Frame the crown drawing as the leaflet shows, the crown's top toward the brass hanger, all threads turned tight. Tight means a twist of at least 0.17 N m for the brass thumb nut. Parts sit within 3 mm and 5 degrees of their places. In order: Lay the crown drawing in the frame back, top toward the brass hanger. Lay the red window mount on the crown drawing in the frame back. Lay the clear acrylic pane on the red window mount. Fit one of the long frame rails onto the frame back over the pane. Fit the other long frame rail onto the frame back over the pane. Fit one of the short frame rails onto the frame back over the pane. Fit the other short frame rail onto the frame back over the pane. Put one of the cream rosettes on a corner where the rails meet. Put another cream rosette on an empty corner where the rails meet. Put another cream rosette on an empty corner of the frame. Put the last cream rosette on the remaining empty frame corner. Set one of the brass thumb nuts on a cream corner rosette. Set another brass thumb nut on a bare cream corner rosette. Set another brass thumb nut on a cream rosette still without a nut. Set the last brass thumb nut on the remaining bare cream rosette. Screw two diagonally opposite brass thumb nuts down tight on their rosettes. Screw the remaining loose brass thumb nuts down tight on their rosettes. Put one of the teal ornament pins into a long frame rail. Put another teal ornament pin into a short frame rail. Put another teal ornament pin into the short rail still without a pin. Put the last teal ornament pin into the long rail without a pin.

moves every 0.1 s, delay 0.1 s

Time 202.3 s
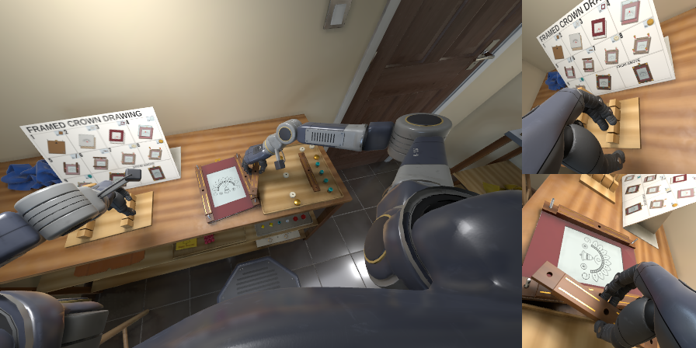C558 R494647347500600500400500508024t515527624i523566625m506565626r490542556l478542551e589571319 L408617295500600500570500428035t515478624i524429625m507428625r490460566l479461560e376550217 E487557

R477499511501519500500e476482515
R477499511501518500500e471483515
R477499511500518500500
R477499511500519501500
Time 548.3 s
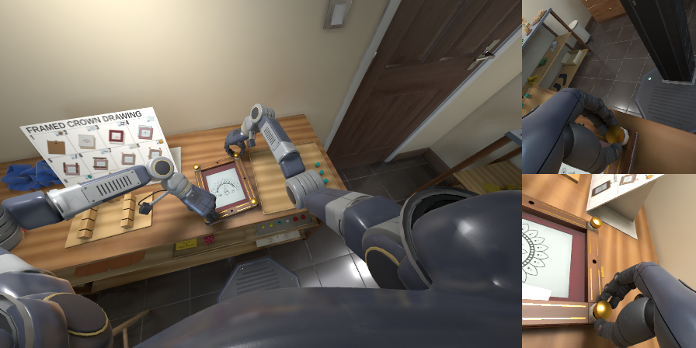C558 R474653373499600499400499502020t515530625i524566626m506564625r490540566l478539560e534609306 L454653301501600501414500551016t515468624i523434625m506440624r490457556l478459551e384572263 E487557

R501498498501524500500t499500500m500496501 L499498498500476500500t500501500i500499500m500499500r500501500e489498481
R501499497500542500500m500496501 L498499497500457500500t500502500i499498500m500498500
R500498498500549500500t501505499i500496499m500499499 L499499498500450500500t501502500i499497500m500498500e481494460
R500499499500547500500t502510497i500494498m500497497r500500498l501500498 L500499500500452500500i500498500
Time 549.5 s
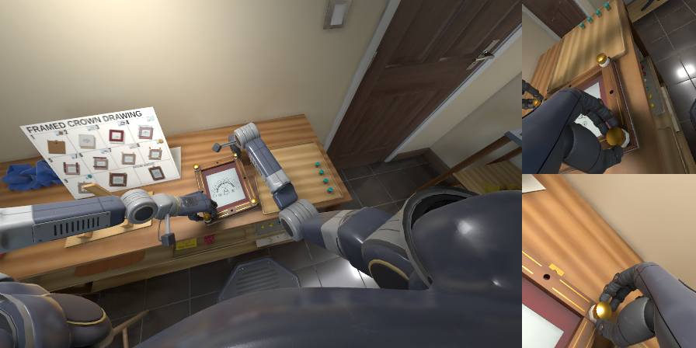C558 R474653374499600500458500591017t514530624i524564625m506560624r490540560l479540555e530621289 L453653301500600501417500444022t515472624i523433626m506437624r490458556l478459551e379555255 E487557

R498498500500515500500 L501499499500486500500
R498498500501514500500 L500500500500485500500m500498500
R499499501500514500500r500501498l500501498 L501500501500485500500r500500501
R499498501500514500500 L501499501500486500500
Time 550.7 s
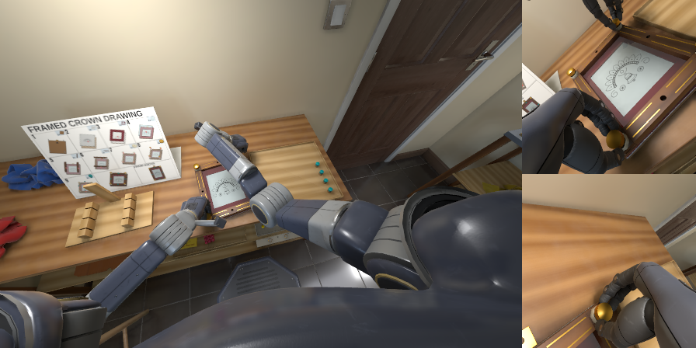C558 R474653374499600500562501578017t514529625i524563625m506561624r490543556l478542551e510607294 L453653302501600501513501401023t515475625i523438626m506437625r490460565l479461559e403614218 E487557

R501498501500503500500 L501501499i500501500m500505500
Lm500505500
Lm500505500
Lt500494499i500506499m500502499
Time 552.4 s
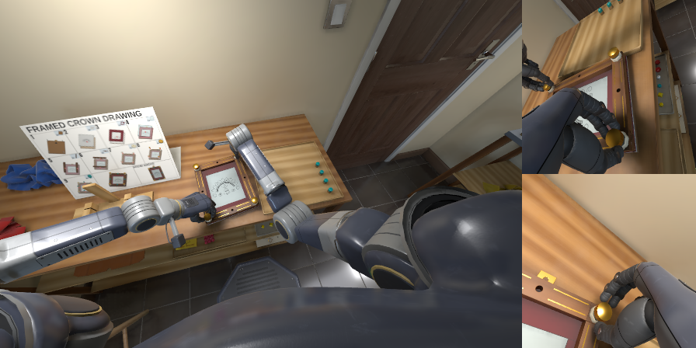C558 R474653374499600500472500596026t514525624i524567625m506567625r490541559l478541554e526620287 L454653301500600501426501433017t516472624i524439626m505442625r490459558l479459553e377568243 E487557

R502499499500485500500l501499503e513500508 L499500498500515501500e511463534
R500499498500485500500r500500502l501499503 L498500499500515501500i498512496m501507497r500498499
R501500498500485500500r500500502 L499500498500516500500
R499499498500484500500r500500502 L500500498500517500500
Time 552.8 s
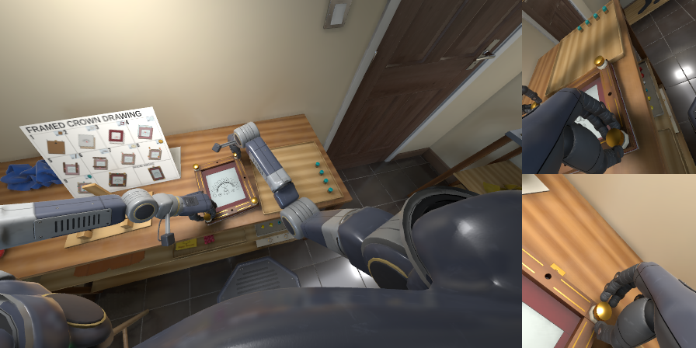C558 R474653374500600500451500587026t515526624i524567625m506567625r490541564l479539558e531621290 L453653301500600500413500451017t515472624i524439626m506442625r490458556l478458551e379554256 E487557

R500499499500484500500l500500501 L499500498500517500500
R501499500500484500500 L499500498500517500500
R501499500500484501500 L499500498500517500500
R501500499500475500500 L499500498500525501500
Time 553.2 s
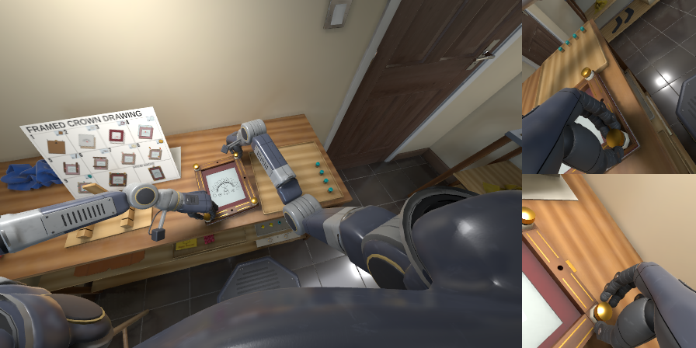C558 R474653374500600500431500573026t515526624i524567625m506567625r490541565l478539559e533620292 L454653301501600501403501474017t515473624i525440626m507442625r490457556l478458551e378564251 E487557

R501500499500461500500 L499500498500540501500e511515524
R501499499500453500500t500504500i500495500m500496500 L499500499500548501500
R501499500501453500500 L500500500500547500500e520505540
R501499500501458500500i500495500 L499500500500542500500t501491498i498509497m499505498
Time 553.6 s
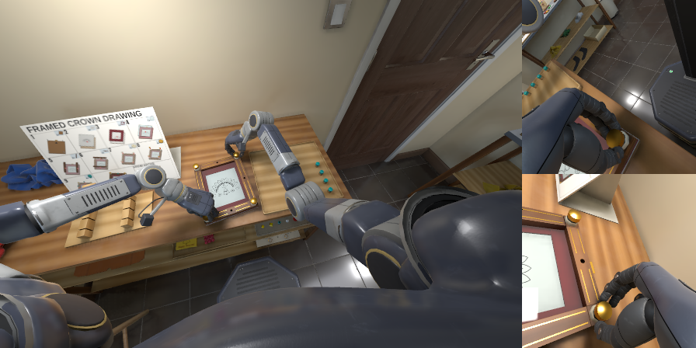C558 R474653374500600500404500528025t515527624i524566625m506566625r490541566l478539560e534613302 L454653301500600501404500526017t515473624i525440626m507442625r490457556l478458551e382570260 E487557

R501499499500486500500t500503501i500500499m500496501 L499499500500514500500t500496499i499504499m500502499
R501499498500521500500t500498500i500500499m500496500 L499500500500479501500t500501500i500499500m500499500e490500483
R501499497500541500500m500495500 L499500500501458501500t500502500i500499500m500498500
R500499497500549500500t501503499i499498500m500499499 L499499499501450500500t500503500i500497500m500497500e482493462
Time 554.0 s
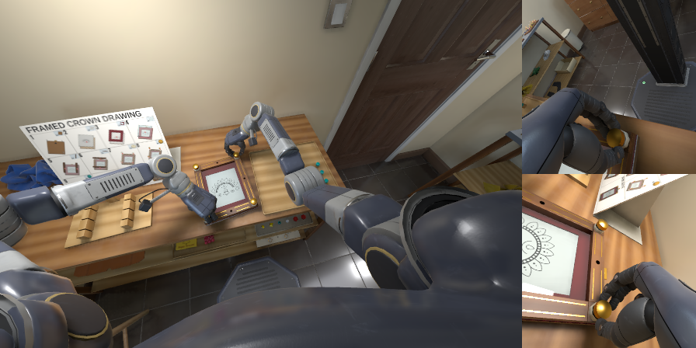C558 R474653373500600500400500509019t514529625i524566625m506562626r490541566l478539560e533609306 L454653300500600500411500545018t515473624i525439626m507441625r490457556l478458551e384571264 E487557

R500499499500548501500t501509498i499496499m500496498r500500499l501501499 L500499500500451499500t500504500i500496500m500497500
R501499500500536501500t501513497i499494499m499494497r500500497l501500497e491512476 L500499501500464499500i499493499m500493499r500502504l500500502
R501499500501524500500t502513497e486506483 L501500500501476500500t500499500i499496499m500493499r500501503l500501503
R500499500501519500500r500500497l501500497e486503487 L501500500501481501500t500497500m500496500r500502507l501502506
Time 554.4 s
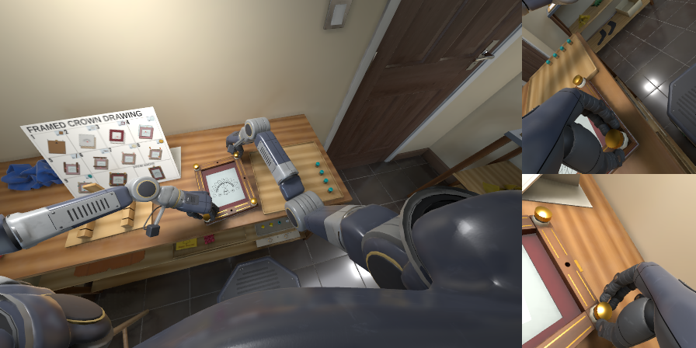C558 R474653374499600499426499568018t514530624i524564625m507562625r490541565l479539558e533619293 L453653301501600500402501482027t515477624i525434626m507437625r490457556l478458551e378567251 E487557

R500499500500518500500r500500497l501501497 L501499500500481500500r500500504e500477507
R500499500500518500500e489500493 L501499500500482500500t500498500r500500504l500500503e505469517
R500499500500517500500t503513497r500500497l500500498 L501500499500483500500r500500502l500500502e508468522
R500499500500515500500r500501497l500500498 L502499498500485500500t500499500r500500502l500500502e505485511
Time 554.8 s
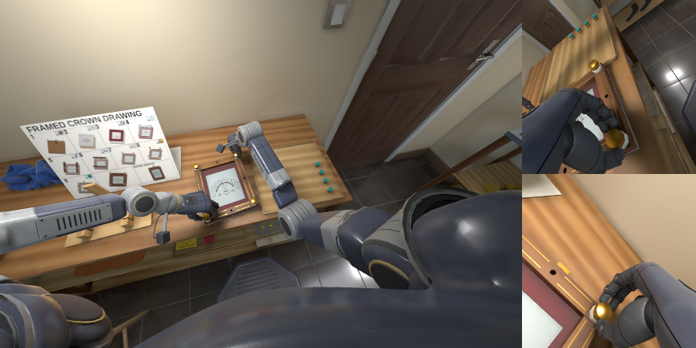C558 R474653374499600500448500585017t514530624i524563625m506561625r490541561l479540555e529621288 L453653301500600500411500455027t515475624i524432625m507433625r490459563l479460557e379556254 E487557

R500499500500513499500 L503499498500487499500e495512488
R500499500501512499500 L502499499500487499500r500500502
R500499500501512500500m500497499r500501498l500501498 L500499499500487500500r500501501l500500501
R500499500500512500500 L500499500500488500500t501498500r500501501
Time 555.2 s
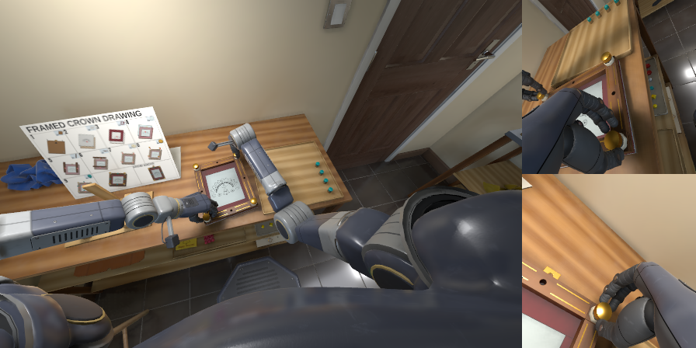C558 R474653374499600500465500594017t514529624i524563625m506560625r490541558l479540553e526621286 L454653301500600500420500440027t515475625i524432625m507433625r490459565l478460559e377559250 E487557

R500499501500511500500 L501500501500488500500
R500499501500511500500 L501500501500488501500t500499500
R500499501500512500500 L501500500500488501500
R500499501500513500500 L501500500501488500500
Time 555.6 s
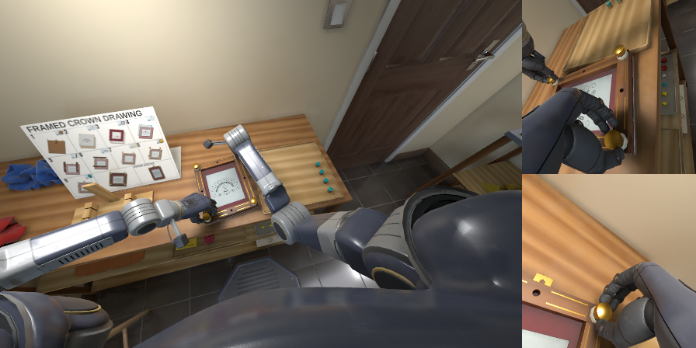C558 R474653374499600500484500599018t514529624i524563625m506561625r490542557l478541551e524620286 L453653301500600500435500424027t515475625i524432625m507433625r490460566l478460559e377574238 E487557

R500499501500522500500 L502500499500479500500
R500499501500534500500 L502500499499466500500t501498499
R500499501500542500500 L501499500500458500500i500505500m500505500
R501499501500545500500 L501499500500455501500t501499500
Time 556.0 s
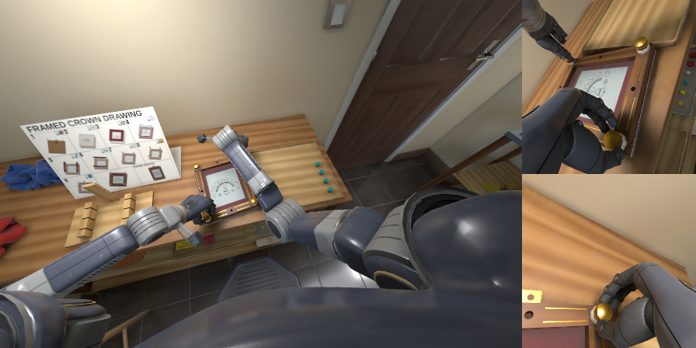C558 R474653374499600500510500599017t513529624i523563625m506561625r490542557l478541551e519617288 L454653301501600500456500410027t514474625i524432625m507433625r490460566l478460559e385594225 E487557

R501499502500544500500t504512497r500501499l500501500 L501499501500456501500t501500500i500505500m500505500
R501499502500517499500t502506499i500499500m500498500 L502499500500482500500i500506500m500506500
R501499501500481499500t501500500i500501500m500501500r500499500l500499500 L502501499500519501500i500505500m500506500
R501499500500460500500t500498500i500502500m500502500r500499501l500499500 L501502498500542501500i500506500m500500499
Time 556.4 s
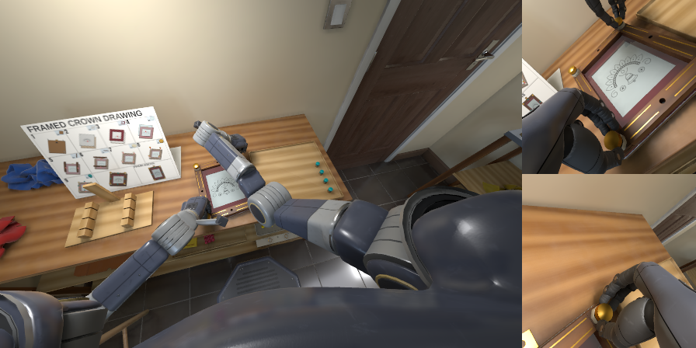C558 R474653374499600500564500577018t513529625i523562625m506561625r490543556l478541551e509606293 L454653302501600501514501401021t515474624i524438626m507438626r490460566l478460559e403614219 E487557

R501499499500453500500t500498500i500503500m500504500 L502501497500547500500t500497499i499502499m500502499
R501499499501454499500t500497500i500504500 L502500497500546500500t499493498i499504498m499503498r500500499l501500499
R502499499501466500500t500498500i500502500 L501499499500534500500t500489498i498506498m499507498r500500497l501500497
R502499499501479500500t501499500m500503500r500499502l501499502 L500499499500521500500t501489498i499507498m499508497
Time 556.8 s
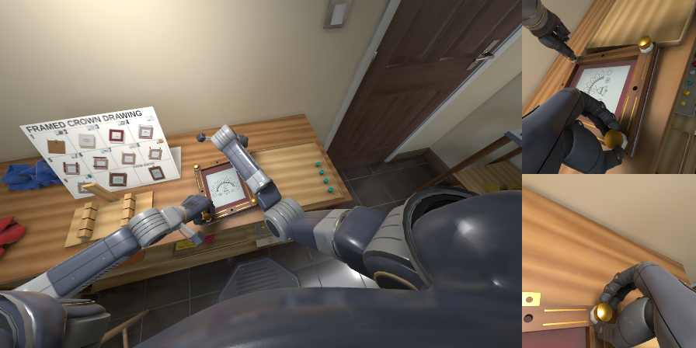C558 R474653374500600500505500600024t513526625i524565625m506564626r490542557l478540551e521618287 L454653301500600501452500412019t515473624i524439626m507439626r490460566l478460559e382589228 E487557

R501499499500485500500t501501500r500497503l501499505 L501499499500515500500m500506498r500500497
R500499499500487500500r500499506 L500500499500514500500r500500497l500500498
R501500499500487501500t501501500r500500504e510501504 L500500498500514500500t499489498l501500498
R501500499500487501500r500500503l500500502 L501500498500513500500t499490497r500500497l501499498
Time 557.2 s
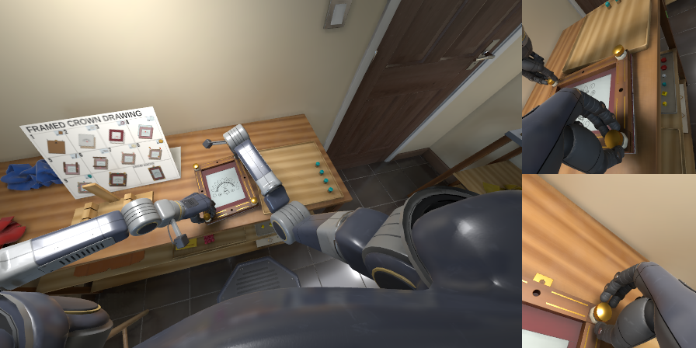C558 R474652374500600500479500598026t514526625i524566625m506567626r490540560l479539555e524620286 L454653301500600501431501428018t516472624i524440626m506440625r490460562l479460556e377571240 E487557

R502499499500487500500r500500502l500500502e512501507 L501500498500513500500i498508497r500500497l500499498
R501499499500487500500r500500502 L501500498499513500500e512454542
R501500499500487500500r500500502l500500502e511500508 L499500500500513501500i498507498m500507497r500499497l500500498
R501500499500487500500r500500502 L499499500501513501500e507489514
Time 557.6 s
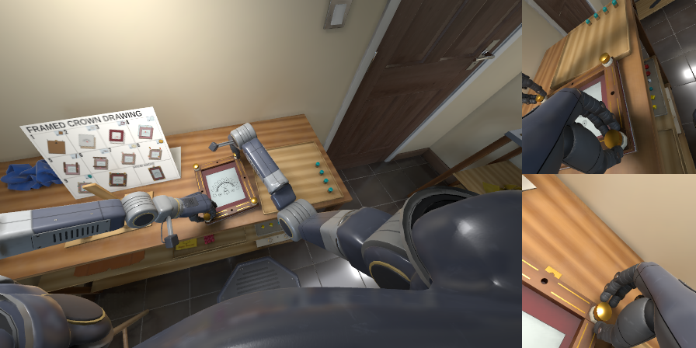C558 R474653374499600500460500591026t514526625i524566625m506567626r491540564l478539558e529621288 L454653301501600500418501443017t515472624i524440626m506440626r490460559l479459554e379554255 E487557

R501499499500487500500 L500499500501513501500l500499498
R500499499500487500500l501500501 L500500499500514500500
R500500499500487500500 L500500499500514500500r499499499
R501499499500487501500 L500499499500513500500e498518493
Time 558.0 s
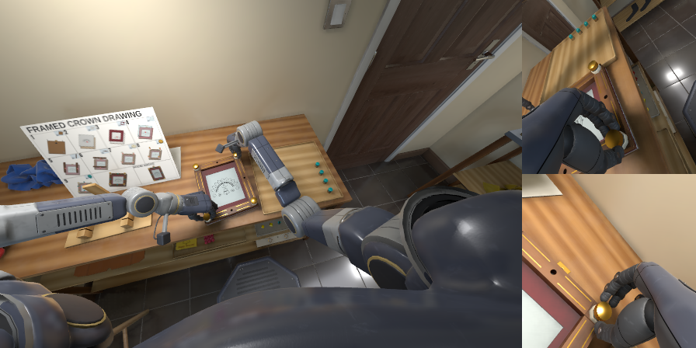C558 R474653374500600500442500582026t514526625i524566625m506567626r491540566l478539559e532620291 L454653301500600501408500460018t516473624i524439626m506440625r490459557l478459552e379556255 E487557

R502499500500487501500 L500499500500513500500
R501499500500487500500 L500499500500514500500
R500499499500483500500 L500499499500518500500
R501500499500469500500 L500500500500532501500e508515517
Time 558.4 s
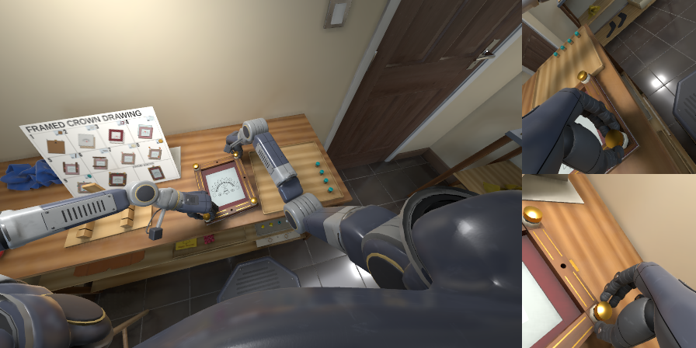C558 R474652374499600500427499569026t514526625i524566625m506567626r491540566l479539559e533619293 L454653301500600501402501479018t516473624i524439626m506440625r490458556l478458551e378563253 E487557

R501500499500455500500t501506500i500497501m501495500 L500500500500545501500e515512532
R501499500500452500500i500496501 L500499500500548500500
R501500500501455500500t500506500i500495500m500494500 L500499500500545500500e521506537
R501499499501473500500t500502499i500497499m500499499 L500499500500527501500t499494499i499504499m500504499r500499500
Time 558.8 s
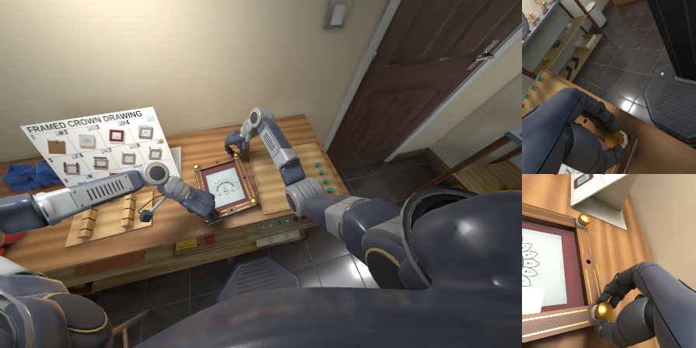C558 R473653374500600500402500518020t515530625i524565626m507564626r491540566l479539559e533611304 L454653301501600501407500536018t516472624i524439626m506440625r490458556l478458551e383569263 E487557

R501499499500508500500t500506498i499496499m500498499l500500499 L499499500500493501500t500499500i500501500m500501500r500500499
R502499498500535500500t500511497i499494498m500496498r500500497l500500497 L499499500500466500500t500502500i500499500m500499500r500501500e484499472
R501499498500547500500t500511497 L500500500500453500500t500503500i500498500m500498500r500501500
R500499499500550501500t501509498 L500500500500449500500t500504500i499497499m500497499e483488465
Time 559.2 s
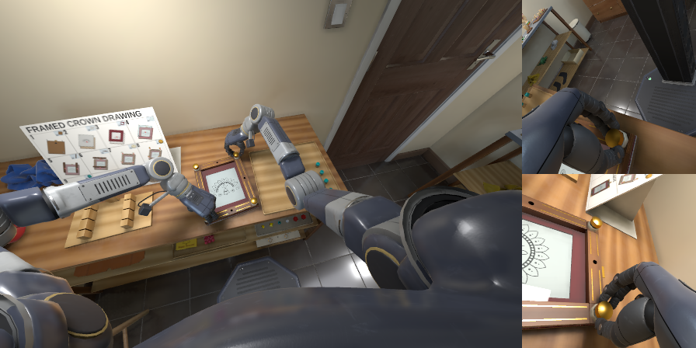C558 R474653373500600500402500519018t515531624i524565626m507564626r491540565l479539558e534612304 L454653301500600500407500536020t516473624i524438627m507439626r490458556l478458551e383568263 E487557

R500498500500543501500t502509497m500494497r500500497l501501498e492517472 L500499500500457500500t500502500r500499500
R501498500501531500500t502511497i499493498l501501498e485509479 L500499499500469500500t500499500
R501498500501524500500r499500497l500501498e483504484 L501500499500476500500t500497500i500499500m500498500
R501498500500522500500t502511497r499500497l500500498 L501500499501478500500t500498500i500497500m500497500r500501504l500501503
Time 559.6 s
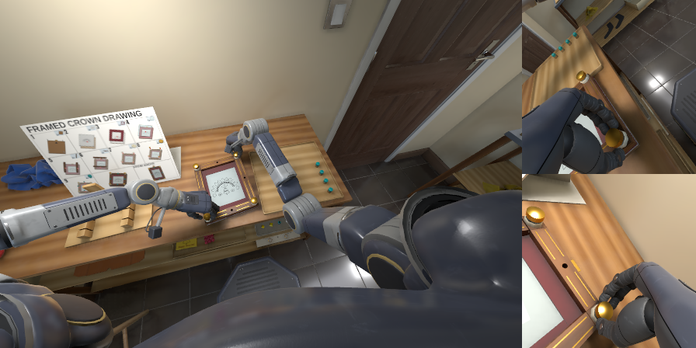C558 R474653374499600500431500572017t514531624i524564626m507563625r491540561l479540555e532620292 L453653301500600500403500474025t516476624i523435626m507436625r490458556l478458551e379561253 E487557

R501498500500522500500m499495498l500500498 L502500499501479500500
R501498500501518500500r500501497l500500498 L505499496499484499500r500501504l500501503e511474522
R501498500501512500500 L505498497499489499500r500501504l501501504e495510490
R501498500500509500500 L501499500500490500500t499500500r500500504
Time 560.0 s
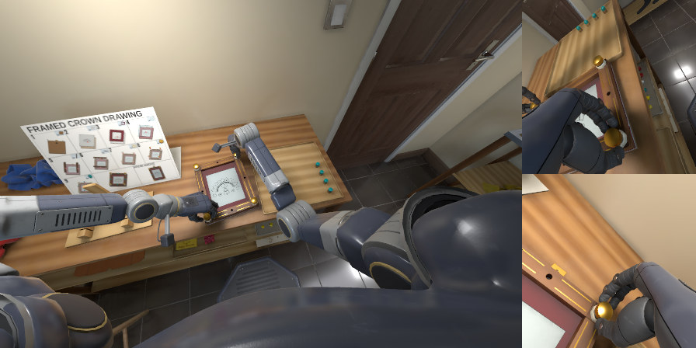C558 R474653374499600500456500590017t515531624i524563626m506563625r490540558l479540553e528621287 L454653300500600500415500448026t516474624i523432626m507433625r490459560l478459554e382548261 E487557

R500498500500508500500m500496499r500501499l500501499 L498499502501490500500l501501503
R501498500500508500500 L499500501501491500500r500500502
R501498500500508500500 L502500500500491501500i500501500r500500502l500500502
R501499500500508500500t502512496r500501499l500501499 L502499500500491501500
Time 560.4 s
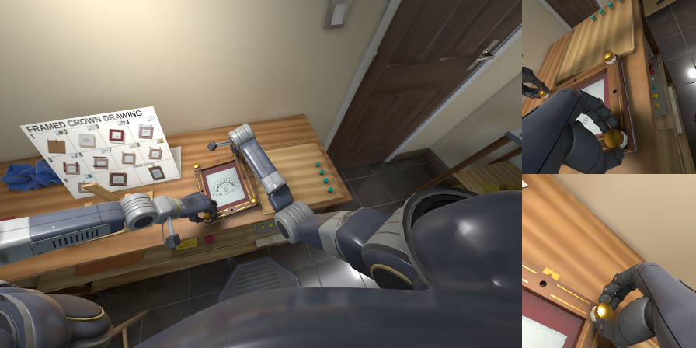C558 R474653374499600500467500594017t515530624i524563625m506562625r490541557l478541552e527621287 L454653301501600500422501437026t515474624i523432626m507433625r490459564l479461558e377562248 E487557

R501498500500508500500 L501499500500492500500l500500501
R501498500500509500500 L501499499500492500500r500500501
R501498500500509500500 L501500499500492500500
R501498500500508500500 L501500500501492500500
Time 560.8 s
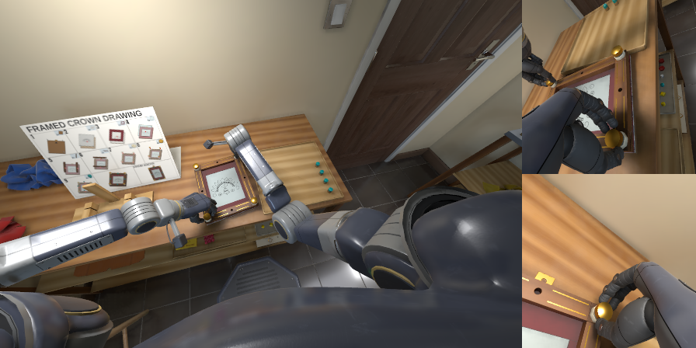C558 R474653374499600500481500598017t515530624i524563625m506562625r490542556l478542551e525620287 L454653301500600500432500427026t515474624i523433626m507433625r490460565l479461559e377572239 E487557

R501498500500508500500 L501500499500492500500
R501498500500508500500 L501499499500492501500
R501499500500516500500 L501500499500484501500
R501499500500531500500 L502500499500469500500
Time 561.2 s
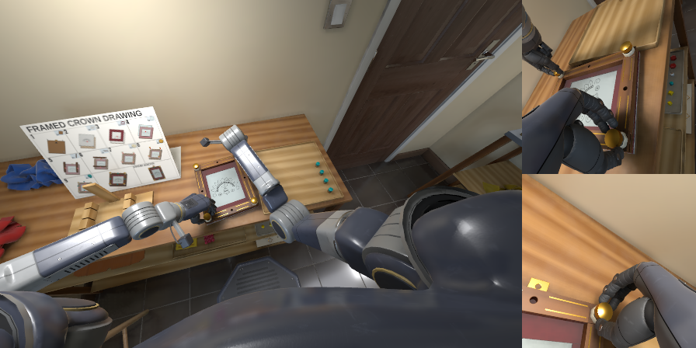C558 R474653374500600500492500600017t515530624i524563625m506562625r490542556l478542551e523619287 L453653301501600500440501420026t515474624i523433626m507433625r490460566l479461559e379581233 E487557

R501498500500541500500 L502499499500459500500t500497500i500505500m500504500
R502498500500545500500 L501499500500456500500t500496500m500505500
R502499500500545500500 L501499501500455500500i500506500m500505500
R502498500500535500500 L501499500500465500500t500501500i500506500m500505500
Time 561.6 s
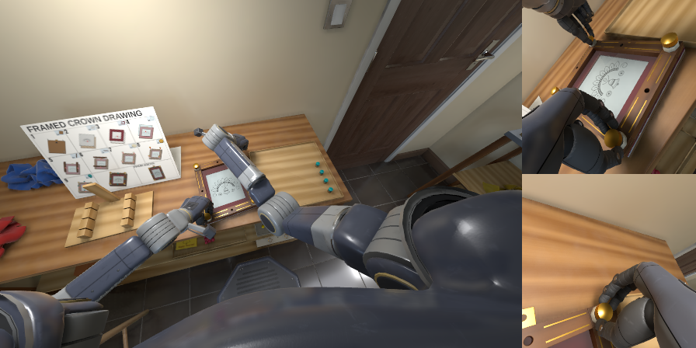C558 R474653374499600500546501589017t514530624i524562625m506562625r490542556l478542551e514611291 L454653301501600500493501400022t515473624i523436626m507436625r490460566l479461559e396607219 E487557

R502498500500517500500t504513497i499496499m500497499r499501500 L502499499500483501500i500506500m500505500
Lt501497499i500502499m500501499
Lt502492499i500502499m499501499r500500499
Lt502487498i499504498m499503498r500500497l500500497
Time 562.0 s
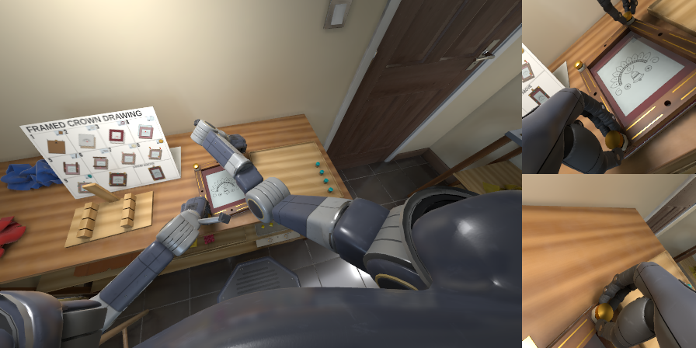C558 R473653374499600500571501570018t514529624i524562625m506562625r490543556l478542551e508603295 L453653301500600501525501403020t514474624i524440626m507439626r490460566l479461559e407617218 E487557

Lt502487497i499506498m499505498l501500497
R501499500 L501500499m500506497r500500497
R501499500500490500500t502507498i499498499m500499499 L501500499500510500500t501488497i499508497m500507497r500500497l501499498
R501499500500473500500t500499500i500499500m500499500 L501501499500528500500l501499498
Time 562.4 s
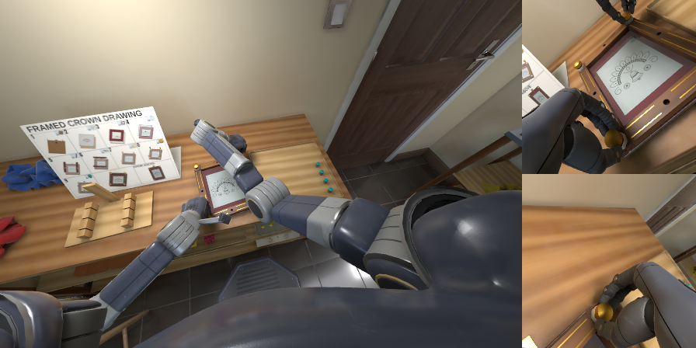C558 R473653374499600500571500570017t515530624i524562625m506562625r490543556l478542551e507603296 L453653301500600501524501403017t514471624i524439626m506439625r490460563l479461557e406617219 E487557

R501499500500460500500t500498500i500502500m500502500 L501501499500541500500m500506498r500500497l500500498
R501499500500454500500t499497500i500503500m500503500 L501501498500545500500i498507498r500500497l500500498
R501500499500453500500t499498500i500504500m500504500 L501500498500546500500
R502500498501462500500 L501500499500538500500r500499497l500499498
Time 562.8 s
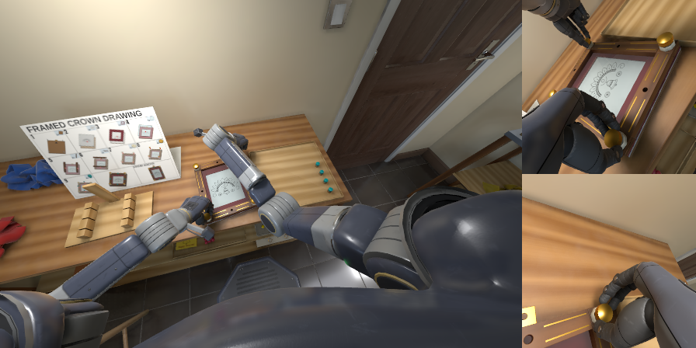C558 R473653374499600500536501593021t515527625i524563626m506563625r490543556l478542551e517615289 L454653301500600500480500402017t514471624i524440625m506439625r490460560l479460554e388599222 E487557

R502500498501476500500i500502500m500502500r500499502l500499501e511508494 L500500500500524500500
R501500499500484500500r500500504l501498503 L500500499500516500500
R500500499500486500500t500501500m500501500r500499504l501497504 L500500499500514500500i499508498r499499499l500499499
R501500499500487500500r501497504l501498505e510502504 L501500499500513500500
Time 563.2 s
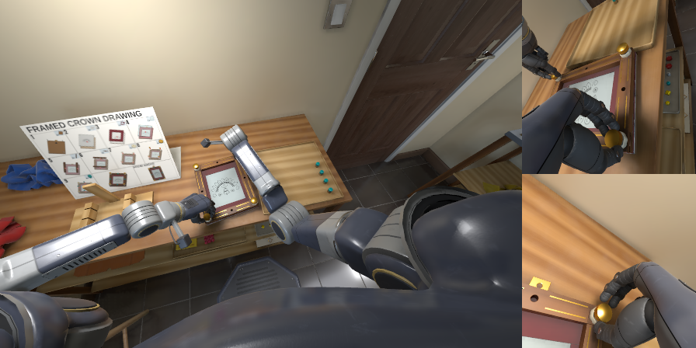C558 R473653374500600500488500599026t515526625i524567625m506566625r490542557l478542551e523619286 L453653301500600500437500422017t515471624i524439626m506439625r490459557l479459552e378576236 E487557

R502499499500487501500r501497504 L501500499500513500500
R502499499500487501500e512501506 L501500498500514500500t500488497r500499499
R501500499500487500500r500500502l500500502e508500506 L501500498500514500500e511457540
R501500499500486500500r500500502e511500508 L500500500500513501500e511469531
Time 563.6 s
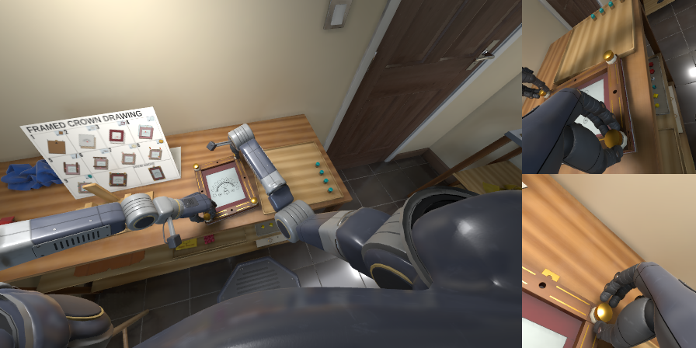C558 R473653374499600500465499594026t515526625i524567625m506567625r491539563l479539557e528621288 L454653301500600500421501439017t515471624i524439626m506439625r490458556l478458551e378560250 E487557

R501499499500486500500l500500502 L499500500500513501500e504495509
R502499499500486500500r500500502 L500500499500515500500e496517492
R500500498500485500500e507498507 L500500499500516499500
R500500499500485500500r499501501 L500500499500515500500
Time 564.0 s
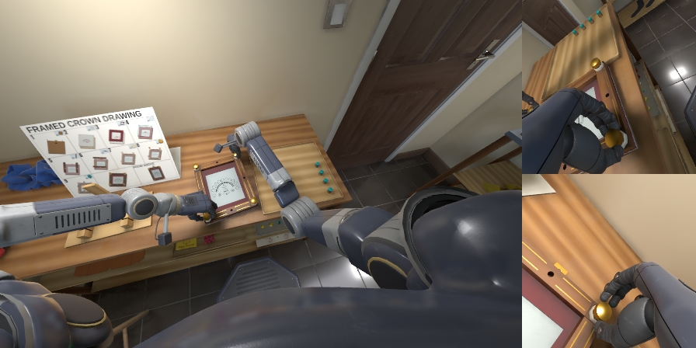C558 R473653374500600500449500586026t515526625i524567625m506567625r491539565l478539558e531620290 L453653301499600500411500454017t515471624i524439626m506439625r490458556l478458551e379555256 E487557

R500500500500485501500 L500500499500515500500
R501499500500485501500 L500500499500516500500
R502499499500482500500l501500501 L500500499500518500500
R501499499500469499500 L500500499500531501500e507515515
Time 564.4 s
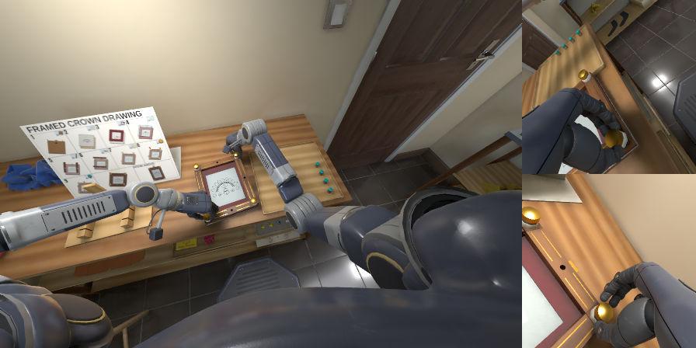C558 R473653374499600500428499570026t515526625i524567625m506567625r490540566l478539559e534619293 L453653301500600500402501478017t515471624i524439626m506439625r490458556l478458551e378563252 E487557

R501500500500456500500t500504500i500496500m500497500 L500500500500545501500t498489497i498509497m500505498r500499500e514513531
R501499501500452500500t500506500i500495500m500495500 L500500500500549500500
R501499500500454500500t500506500i500495500 L500500500500546500500e521506538
R501499499500470501500t500501500i500499500m500495500 L500500500500530500500t499493498i499506498m500503499
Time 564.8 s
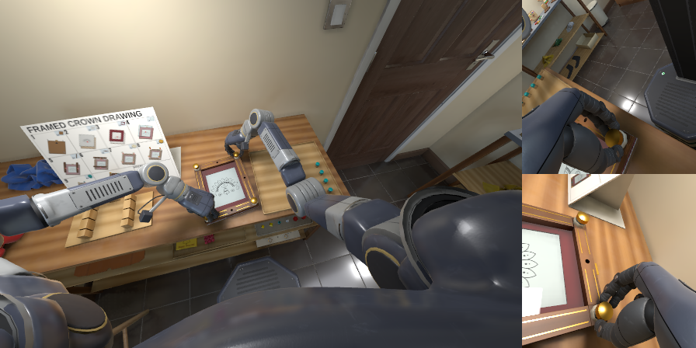C558 R473653374500600500402500520021t515529625i524565626m506565625r490540566l479539560e534611304 L453653301500600501406500535017t515471624i524439626m507439625r490457556l478458551e383569263 E487557

R501499499500505501500t500503499i500498499m501500500 L500500500500496501500t500499500i500501500m500501500
R501499498500533500500t500508498i499496499m500498499r500500499l500500499 L500500499500467501500t500501500i500499500m500499500r500501500e485498474
R500499497501546500500t500513496i499493498m500497498r500500497l500500497 L500500499500454500500t500503500i500498500m500498500
R500499498500550500500t502513496m500494497l501500497 L500500499500449500500t500504500i499497500m500497500e483491464
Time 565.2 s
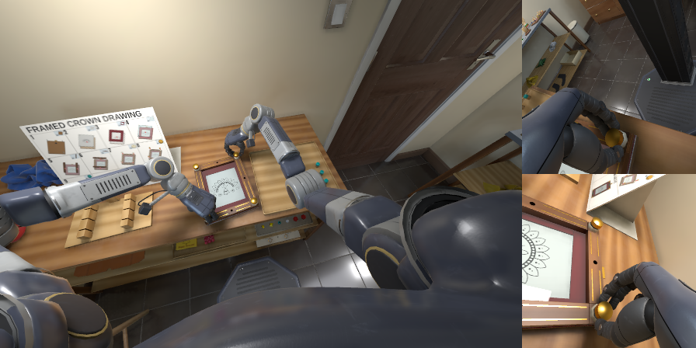C558 R473653374500600499402500518019t514530625i524564626m506563626r490540566l479539560e534611304 L453653301500600500407500537019t515472624i525438626m507438626r490457556l478458551e383568263 E487557

R500498499500543501500i499493498r500500497e489517471 L500500500500456500500t500504500i499497500m500497500
R500498500501532501500t504512497r500500497l501501497e483509478 L500499499501469500500t500501500m500497500
R500498500501525500500e483504484 L501499499501477500500t500499500
R500498500500522499500m499494498r500500497 L502499499500478500500
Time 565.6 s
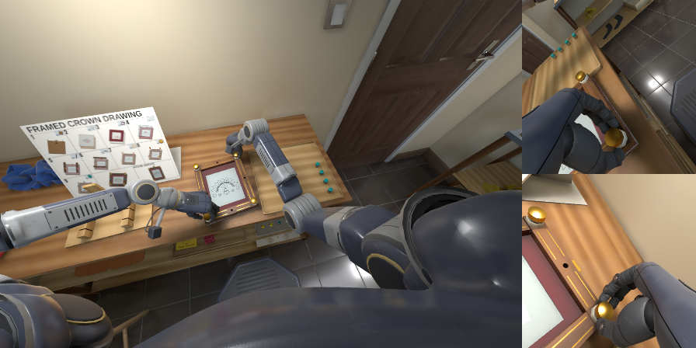C558 R474653374499600500430499572017t514531624i524563626m507563625r490540562l479539556e532620292 L453653301500600500403500475027t515476624i524434626m507434626r490458556l478458551e378563252 E487557

R500498500500521500500r500501497l500500498e488500492 L502500499500478500500i500497499r500501502l500501501e513457531
R500498500500518500500 L504500497499483499500i500498499r500502506l501502505e513465528
R500498500501513500500r500501497l500500498 L504498497499489498500i500499499r500500505l500501504e499504496
R500498500501509500500 L501499499500490499500r500501504l500501503e486530471
